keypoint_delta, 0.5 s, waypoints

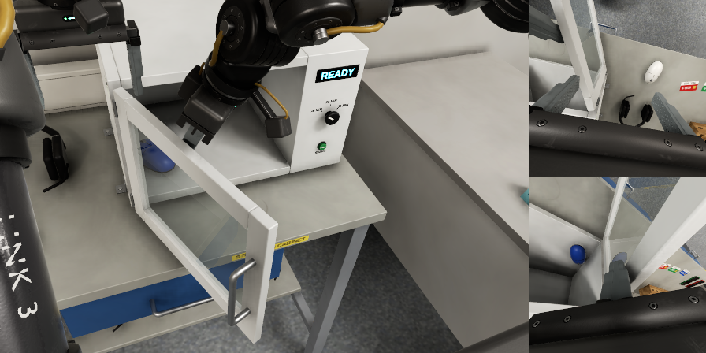R -77 395 480, -42 90 14, -31 0 -95, 0. L -202 319 482, 0 100 0, -93 0 -37, 110. Camera 1450, 5 68 73, 100 -8 0

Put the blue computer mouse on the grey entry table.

R487500489502501502501501503 L500500500
